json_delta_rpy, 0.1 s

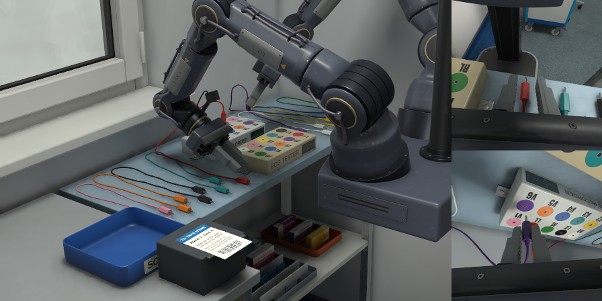R 538 -84 102, 46 28 -84, -51 86 1, 13. L 379 174 47, -83 -8 -55, -10 100 0, 25. Base. Camera -622 1415 707, 60 -71 -36, -77 -63 -3

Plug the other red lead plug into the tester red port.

{"right": {"position": {"x": 0.2, "y": 0.3, "z": -4.9}, "grip": 0.00}}
